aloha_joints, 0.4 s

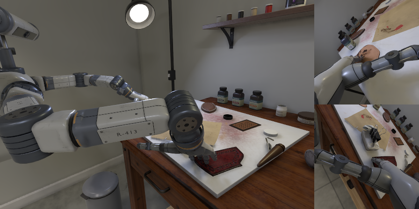R joints -33 88 38 61 110 -79 -59, 348 -555 23, -13 -7 -99, 88 46 -15, 96, tips 123 3 32, 26 137 105, 6 152 104, -15 136 106, -38 124 84. L joints 87 19 -92 86 -124 55 -132, 542 -52 10, 10 -5 -99, -86 50 -11, 96, tips 122 -2 32, 24 -128 112, 4 -141 113, -15 -131 110, -39 -125 83. Torso joints 520. Camera 93 -807 334, 55 78 -30, 80 -59 -6
[1.518, 0.332, -1.599, 1.506, -2.161, 0.957, -2.303, 1.00, 0.122, -0.002, 0.032, 0.024, -0.128, 0.112, 0.004, -0.141, 0.113, -0.015, -0.131, 0.110, -0.039, -0.125, 0.083, -0.569, 1.533, 0.670, 1.069, 1.917, -1.379, -1.034, 1.00, 0.123, 0.003, 0.032, 0.026, 0.137, 0.105, 0.006, 0.152, 0.104, -0.015, 0.136, 0.106, -0.038, 0.124, 0.084, 0.520]

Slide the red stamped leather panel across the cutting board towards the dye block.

[1.511, 0.330, -1.602, 1.504, -2.175, 0.949, -2.294, 1.00, 0.122, -0.001, 0.031, 0.024, -0.130, 0.110, 0.004, -0.141, 0.113, -0.015, -0.130, 0.111, -0.039, -0.125, 0.084, -0.567, 1.545, 0.668, 1.067, 1.912, -1.391, -1.026, 1.00, 0.122, 0.001, 0.031, 0.026, 0.137, 0.105, 0.001, 0.146, 0.109, -0.018, 0.134, 0.108, -0.038, 0.124, 0.084, 0.520]
